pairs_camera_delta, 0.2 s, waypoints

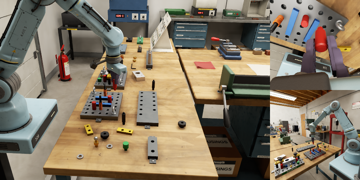R -98 -48 1094, -1 89 46, 61 37 -70, 18. Base. Camera 600, 2 -89 -45

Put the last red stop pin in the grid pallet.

position x=-36 y=-17 z=+34 rotation rx=+0.0 ry=+0.4 rz=+0.2 grip=-6 | base forward=+0 left=+0 turn_left=+0.0
